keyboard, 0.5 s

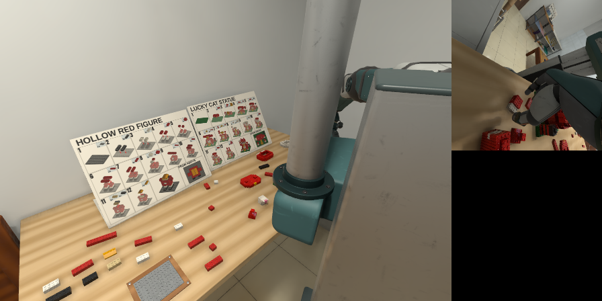R 429 497 810, -28 96 -4, 15 0 -99, 32, tips 15 14 124, 15 79 125, 6 43 74. Base. Camera 533, -1 47 88, 100 3 0

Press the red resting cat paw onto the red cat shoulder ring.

> f8
